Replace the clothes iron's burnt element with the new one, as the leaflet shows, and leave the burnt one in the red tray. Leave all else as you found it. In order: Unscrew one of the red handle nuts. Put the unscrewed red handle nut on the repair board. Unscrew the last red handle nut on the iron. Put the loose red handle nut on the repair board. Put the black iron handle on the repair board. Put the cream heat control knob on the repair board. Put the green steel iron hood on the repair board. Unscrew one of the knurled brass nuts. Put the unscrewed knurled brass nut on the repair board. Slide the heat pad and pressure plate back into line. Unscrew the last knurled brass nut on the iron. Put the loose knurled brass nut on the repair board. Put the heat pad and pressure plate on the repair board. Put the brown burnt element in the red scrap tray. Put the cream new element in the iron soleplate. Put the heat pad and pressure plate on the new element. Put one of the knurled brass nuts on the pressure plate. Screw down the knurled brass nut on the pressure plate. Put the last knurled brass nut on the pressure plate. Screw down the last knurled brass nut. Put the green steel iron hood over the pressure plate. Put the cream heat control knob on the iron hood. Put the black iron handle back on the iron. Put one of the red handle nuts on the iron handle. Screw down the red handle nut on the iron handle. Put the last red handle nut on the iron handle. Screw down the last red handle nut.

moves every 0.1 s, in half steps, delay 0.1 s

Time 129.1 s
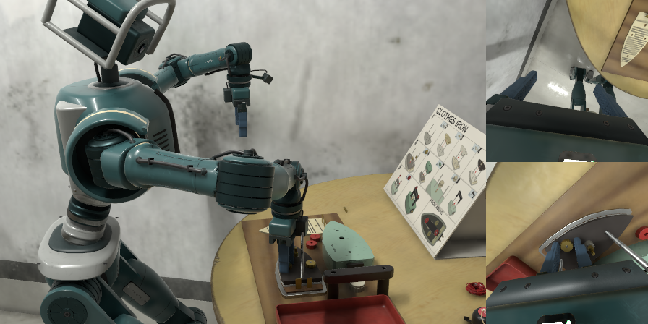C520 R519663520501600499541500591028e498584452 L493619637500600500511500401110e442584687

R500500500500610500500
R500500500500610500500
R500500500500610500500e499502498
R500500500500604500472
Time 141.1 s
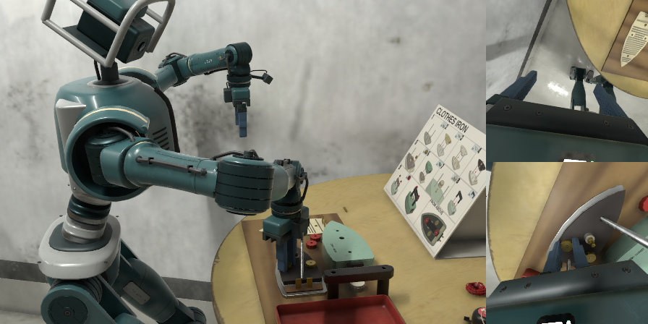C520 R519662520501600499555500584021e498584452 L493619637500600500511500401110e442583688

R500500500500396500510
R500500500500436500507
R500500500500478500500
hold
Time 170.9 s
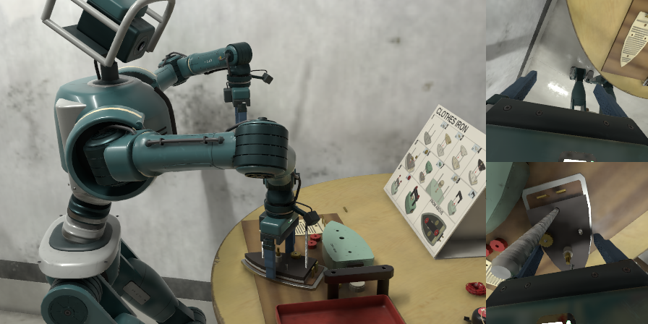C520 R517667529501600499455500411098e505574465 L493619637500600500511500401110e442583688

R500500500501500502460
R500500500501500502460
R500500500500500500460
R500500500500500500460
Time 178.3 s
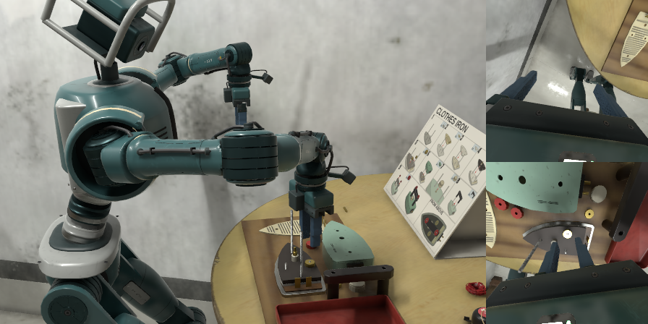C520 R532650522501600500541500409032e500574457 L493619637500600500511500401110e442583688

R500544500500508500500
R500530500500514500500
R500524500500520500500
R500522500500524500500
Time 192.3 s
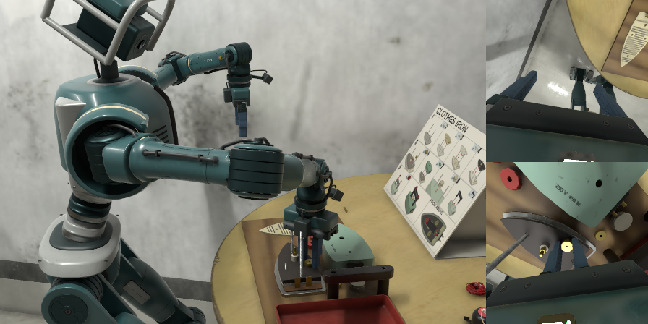C520 R532663522501600499587499451020e502581459 L493619637500600500511500401110e442582688

R500500500502388499500
R500500500502396499500e499498498
R502500499500436500500
R502500499500478500500
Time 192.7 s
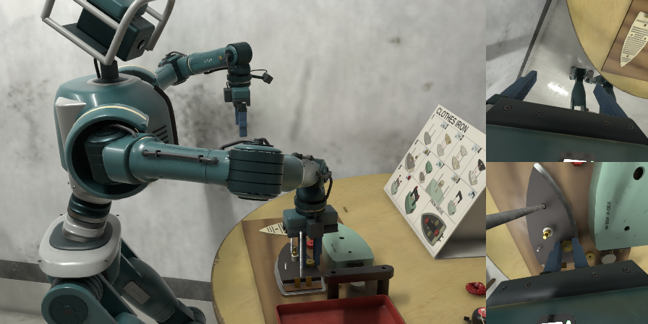C520 R532662522501600500597499526020e502581459 L493619637500600500511500401110e442582688

hold
hold
R502500499500500500510
R502500499500500500508
hold
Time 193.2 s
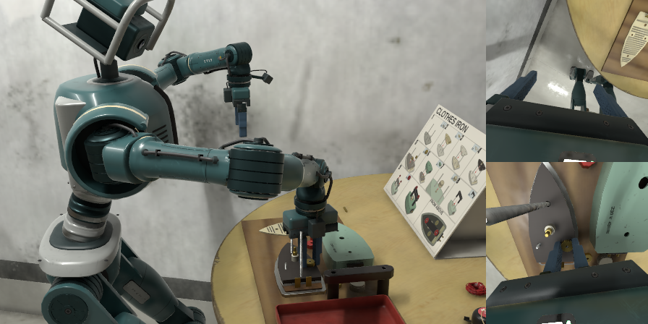C520 R532662522501600500595499530024e502581459 L493619637500600500511500401110e442582688

hold
R498500501500508500500
R500500500500548500500
R500500500500588500500
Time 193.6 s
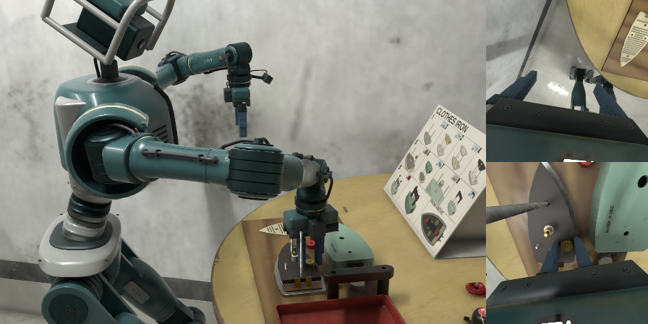C520 R533662522501600500596499528028e502581459 L493619637500600500511500401110e442582688

R500500500500606500500e500500500
R500500500500610500500
R500500500500610500500e500500500
R500502500498610501500
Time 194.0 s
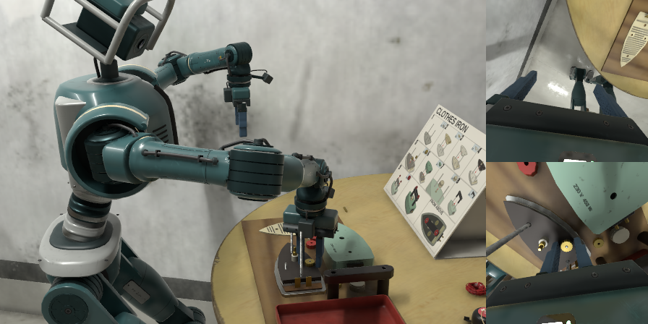C520 R533662522501600500590499456028e502581458 L493619637500600500511500401110e442582688

R500500500498612501500e501496502
R500500500500604500472
R500500500500564500500
hold
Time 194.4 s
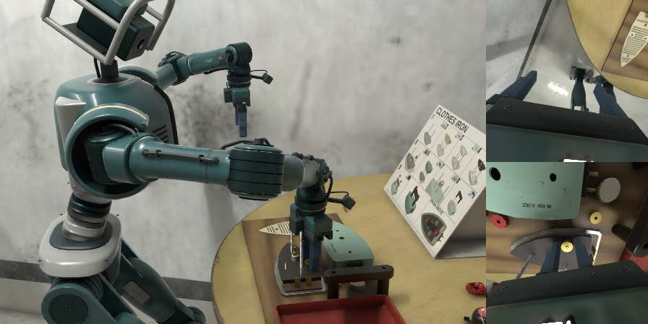C520 R533663522501600499530499404025e502581459 L493619637500600500511500401110e442582688

hold
R498500501500492500500
R498500501500454500500
R498500501501412502500e500496500
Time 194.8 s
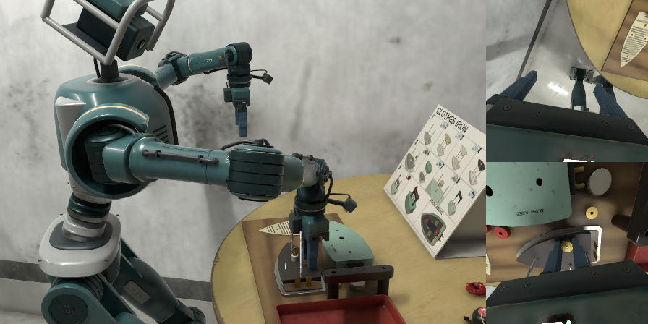C520 R533662522501600499522499403020e502582459 L493619637500600500511500401110e442582688

R500500500501392502500
R500500500502390499500
R500500500502390499500e498500496
R500500500500390500500
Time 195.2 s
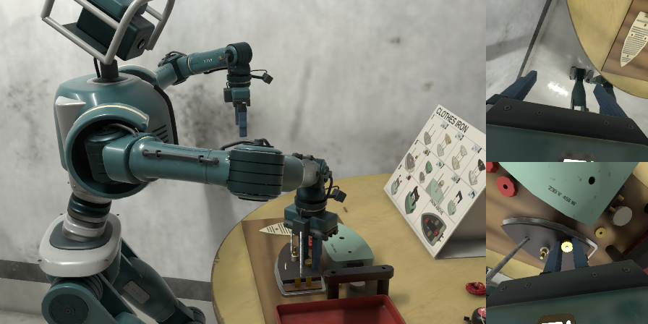C520 R533662522501600500582499443020e502582459 L493619637500600500511500401110e442582688

R500500500500390500500e500498500
R502500499500398500510
R502500499500436500508
R500500500500478500500
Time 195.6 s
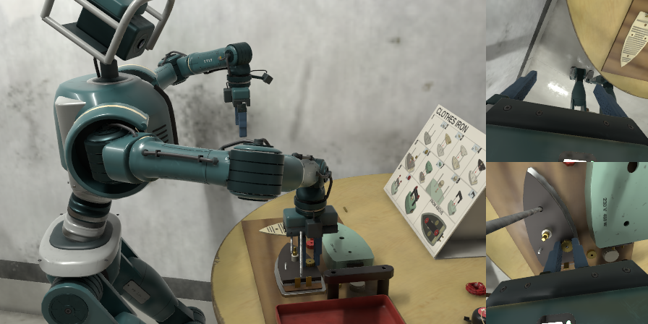C520 R532662522501600500598499520023e502582459 L493619637500600500511500401110e442582688

hold
R500500500500508500500
R500500500500546500500e500496500
R500500500500588500500
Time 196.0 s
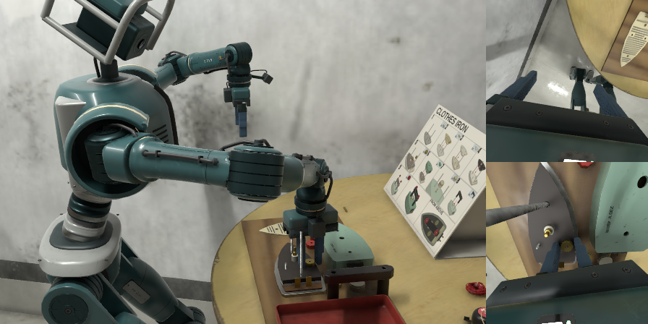C520 R533662522501600500596499528028e502582459 L493619637500600500511500401110e442582688

R500500500500606500500e500498500
R499500498500610500500
R500500500500610500500e500500500
R500500500500610500500
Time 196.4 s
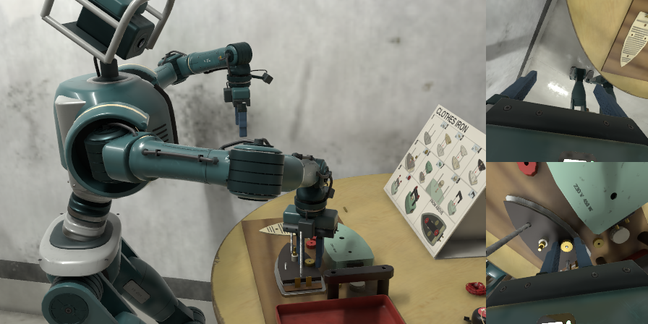C520 R533662522501600500590499456028e502581458 L493619637500600500511500401110e442582688

R500500500500612500500e500498500
R500500500501604502472
R500500500501564502500
hold
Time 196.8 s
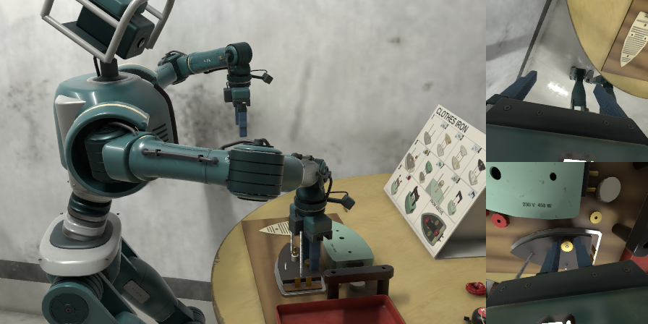C520 R533662522501600500530500404027e502582458 L493619637500600500511500401110e442582688

hold
R500500500500492500500
R500500500500454500500e501494502
R500500500500412500500
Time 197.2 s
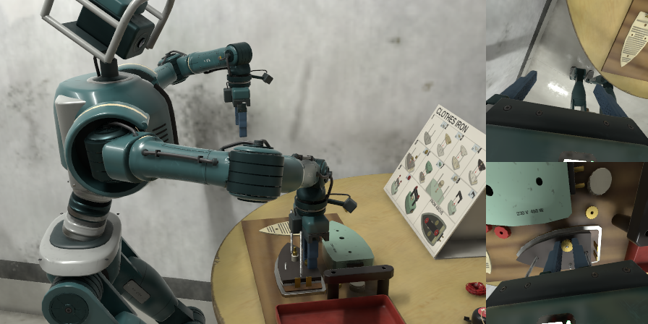C520 R533662522501600500522500402020e502582458 L493619637500600500511500401110e442582688

R500500500500394500500
R500500500500390500500e500500500
R500500500500390500500
R500500500502390499500e499498498
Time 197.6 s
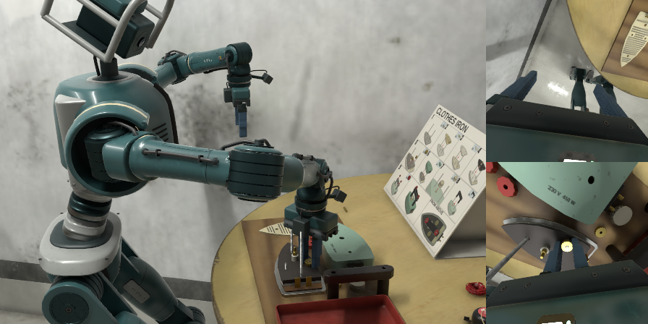C520 R532662522500600500582499443020e502581459 L493619637500600500511500401110e442581688

R500500500502390499500
R500500500500396500510
R502500499500436500508
R502500499502478499500
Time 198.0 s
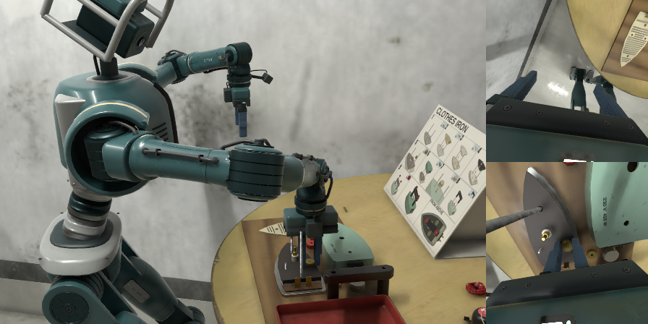C520 R532662522500600499598500520025e502582459 L493619637500600500511500401110e442581688

R500500500
R498500501500508500500e500492504
R501500502500546500500
R500498500500588500500
